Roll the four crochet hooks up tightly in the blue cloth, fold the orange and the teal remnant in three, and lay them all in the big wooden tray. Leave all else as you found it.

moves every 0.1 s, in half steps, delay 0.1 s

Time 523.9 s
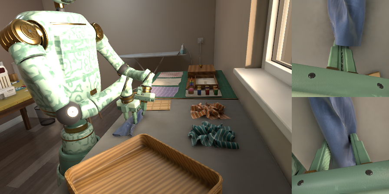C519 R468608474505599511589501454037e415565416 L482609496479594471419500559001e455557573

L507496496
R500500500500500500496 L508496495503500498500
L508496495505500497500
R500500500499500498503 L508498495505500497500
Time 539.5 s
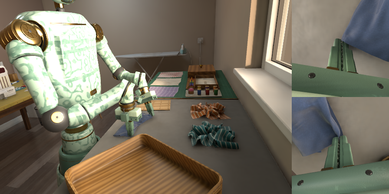C519 R469609443500600500592500461002e410563400 L497608488526589463421541545001e447561571

R505500497500510500500e498504508 L504500500500498496500
R503500498500508500500 L503498501500498496500
R502500499500506500500 L502498499
hold
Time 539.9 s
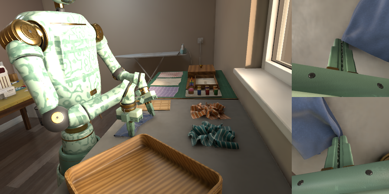C519 R470609442500600500589500455002e410563401 L498608488529589464422544544001e446562571

hold
L500500500
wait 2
R499498498 L502500499
R501498497 L503500498502500499500
R502498496500502500500 L504498500
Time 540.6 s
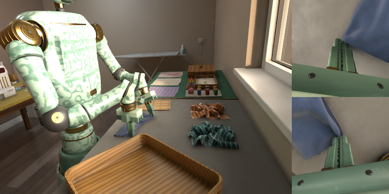C519 R470609442500600500589500454002e410563401 L498608487529588464422544544001e446562570

R504500495 L506498498
R505500497 L508498497502498499500
R505498497499502498500 L508498497
R502498496 L506500498502500499500
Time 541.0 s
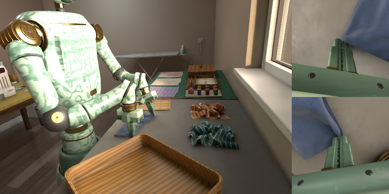C519 R470609441500600500588500453002e410563401 L499608487530589465422544544001e447562569

R502498496 L506500498502500499500
R503500498 L505500497
R503500498500502500500 L505498497
L503498498502500499500
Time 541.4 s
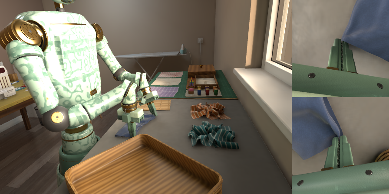C519 R471609440500600500588500452002e411563401 L501608486530589466422544545001e448562568

R501498497 L503498501
hold
hold
L500500500
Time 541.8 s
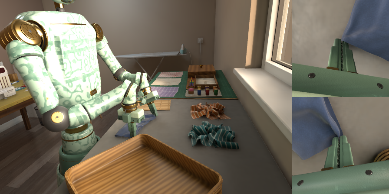C519 R472609440500600500588500452002e411563401 L502608486531589467422544545001e449562567

hold
R500500500500500500510 L499500498500500500510
R500500500500500500507 L500498500500500500508
hold
hold
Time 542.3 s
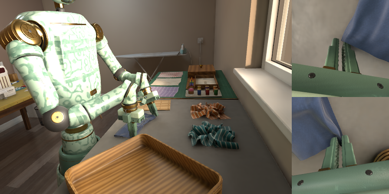C519 R472609440500600500588500452008e411563401 L502608486531589467422543545008e449562567

R498498501500500500507 L498498501499500498506
hold
R500498500 L500498504500500500506
R500496500 L503498508
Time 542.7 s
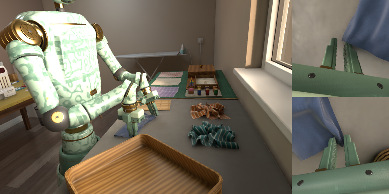C519 R471609440500600500588500452015e411563401 L502608486531589466422544545016e448562568

R500492500500500500503 L503496508
R500486500 L501492509500500504500
R500480500502500499503 L500488512501502509505
R500476500504502500500 L500482512502504515500
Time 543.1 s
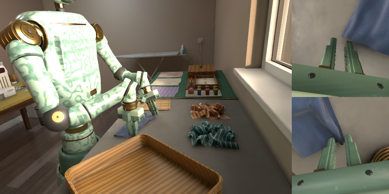C519 R472606440500600500588499452021e411562400 L502607488529590467421542545021e449561569

R498472501504504500507 L498480511505504518508
R500476507503502498500 L495478508503504517500
R499480517503502498506 L489480505501504516507
R498484527506502498500 L483480503501504516500e512494497
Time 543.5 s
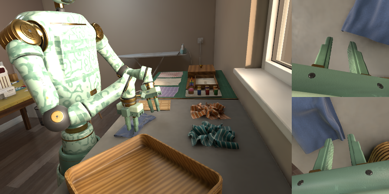C519 R472601441502600503587500450034e412562399 L501602490517593468418532548036e454559569

R498486534505502497506 L479480504501504516508
R500486540505502497500 L476480503502504515500
R499488543505502497506 L474484504502504515507
R499494543505502497500 L474490504501504516500
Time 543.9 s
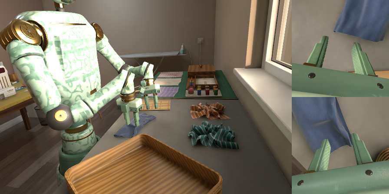C519 R472598449504600507586500449046e413562402 L497598491505595469417521551051e457557570

R500496540505502497504 L476494503501504516504
R499498536503502498500e501508528 L479498501501504513500
R501498535504502500504 L480500498501502509504
R501500535503502498500 L479500497501500509500
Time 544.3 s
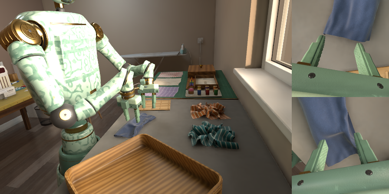C519 R472598457506599510585500448054e414563407 L492598492494595469416512553059e459556570

R501500535503502498503 L479500497503502508504
R500502533503502498500 L480502494502502506500
R501502535503502498503 L479502492500502507504
R501504535503502498500 L477504491501500509500
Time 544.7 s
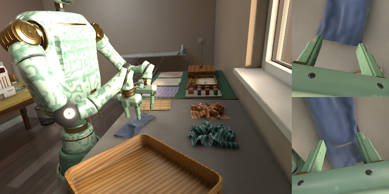C519 R472598464507599512584500446060e415564412 L488598491489595470416507554067e459556570

R501504535503502498503 L479506489501500509500
R502506529 L482506490500502507500
R502506525503500498500 L485506491500502504504
R501504521 L489504493500500504500
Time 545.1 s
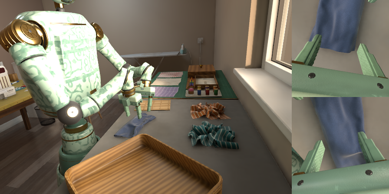C519 R472599471508599514584500445063e416565417 L483599489483594471416502555071e459556568

R500504514502502499500 L490504495
R500502507
hold
hold
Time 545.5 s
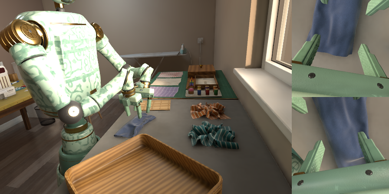C519 R473600474509598515583501445063e416565418 L482600488482594471416501555071e458557567

hold
R500502500 L500500500
R498504501 L500504500e494504494
R498506501 L500506500e494506494
R499508498 L498508501501502502500e495504496
R499510498 L498510501
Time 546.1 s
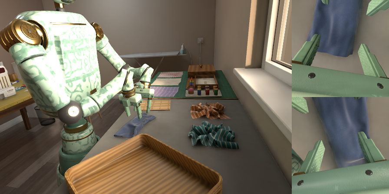C519 R473601474509598515583501445063e416565418 L482601488482594471416501555071e458558567

R500510500 L500508500
R498510501 L498508501
R498510501 L498508501
R498510501 L500510500
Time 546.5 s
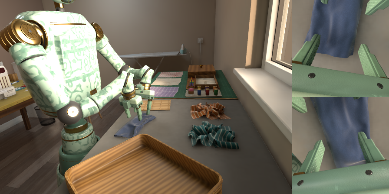C519 R473603474509598515583501444063e415565418 L482603488481594472417500555071e457558566

R500508500 L500510500
R500508500499500498500 L498508501
R500510500 L498508501
R497510499 L500508500
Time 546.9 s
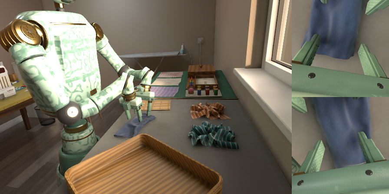C519 R473605474510598514583500445063e415565418 L482605488481594472417500555071e456559566

R497510499 L499510498500500500503
R500510500 L497510499
R500508500 L498508501
R500506500 L500506500
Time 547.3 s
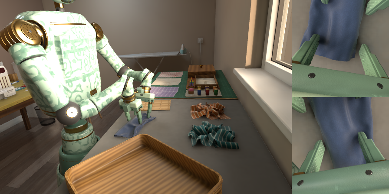C519 R472608474510599514583500445063e414565418 L482607488481594472417500555074e455559566

R500508500 L500506500
R500506500 L500504500
L500504500
R499502498
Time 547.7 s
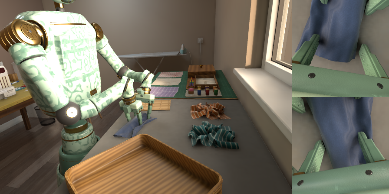C519 R472609474510598514583500444063e414565418 L482609488481594472417500556074e455560566

hold
hold
hold
R498498501500500500497 L498498501500500500497
L498500501
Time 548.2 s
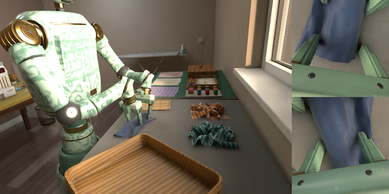C519 R472610474510598514583500445063e414565417 L482609488481594472417500555074e455560565

R499500503 L497500502
R499500503500498500497
R498500501 L498500501
R498500501500500500497 L498500501
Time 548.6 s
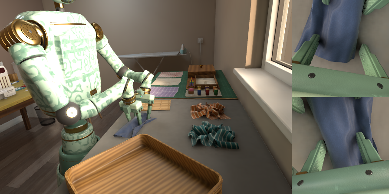C519 R472610474510599514583500445057e414565418 L481609488481594472417500555074e454560566

R497500502 L497500502500500500497
R497498502500500500497
L498498501500500500497
R497500499500500500497 L498498501
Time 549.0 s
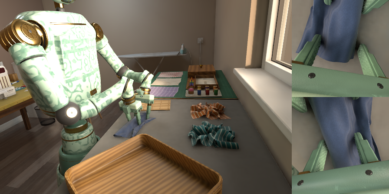C519 R472610475510599514584500445051e414565418 L481609489481594472417500555068e454560566

R497500502 L497500502500500500497
R497500502500500500497
L497498502500500500497
R498500501500500500497
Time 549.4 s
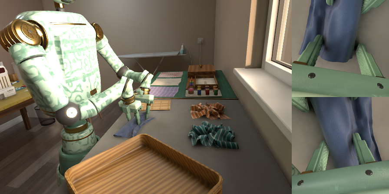C519 R471610475510599514584500445045e414566418 L481609489481594472417500555062e454560567

R497498502 L497500499500500500497
R497498502500500500497 L498500501
L497500502500500500497
R498500501500500500497
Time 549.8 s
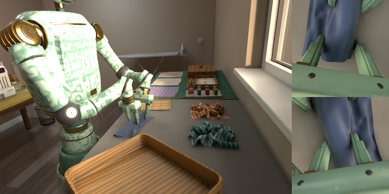C519 R471610475510599514583500445039e413566418 L480609489481594472417500555056e454560567

R497500502 L497498502500500500497
R497498502500500500497
L498500501500500500497
hold
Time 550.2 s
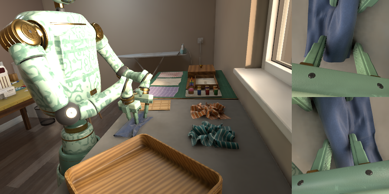C519 R471610475510599514584500445033e413566418 L480609489481594471417500555050e454560567

L500500500500500500497
hold
L500498500500500500497
R499500498500500500497
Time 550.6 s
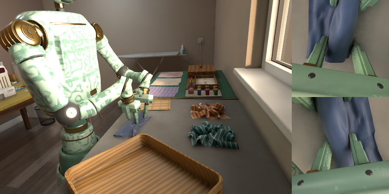C519 R471609476509599514584500445033e413566418 L480609489481594471417500555044e453560567

L500500500500500500497
hold
R498500501 L497500499500500500497
hold
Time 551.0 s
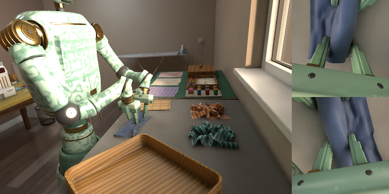C519 R470609475509599514584500445030e413566418 L480609489481594471417500555038e454560567

L500498500500500500497
R500500500 L500498500
L500500500500500500497
hold
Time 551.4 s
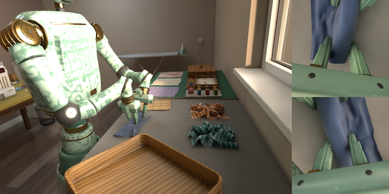C519 R470610475509599514584500445030e413566418 L480609489481594471417500555032e454560567

hold
hold
hold
hold
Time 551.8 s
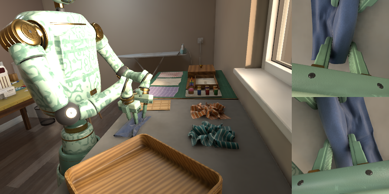C519 R470610475509599514584500445030e413566418 L480609489481594471417500555029e454560567

hold
hold
hold
hold
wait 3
